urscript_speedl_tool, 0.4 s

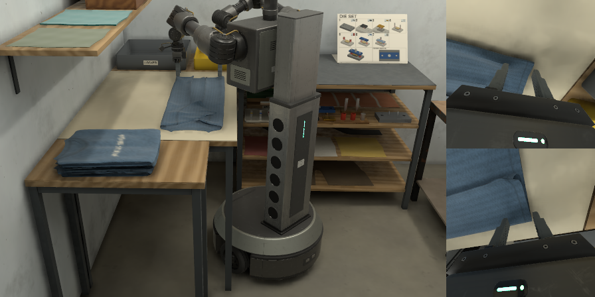R -15 759 2403, 0 100 -2, 2 2 100, 50. L -238 756 2400, -1 100 -2, -1 2 100, 50. Base. Camera 803, 0 45 89, 100 0 0

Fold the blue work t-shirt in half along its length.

speedl(in_tool([0.005, 0.004, 0.035, 0.04, 0.01, 0.02]), a=5) # right
rq_move(140) # right
speedl(in_tool([-0.022, 0.016, 0.038, 0.06, 0.00, 0.05]), a=5) # left
rq_move(140) # left
set_base([0.000, 0.000, 0.000])
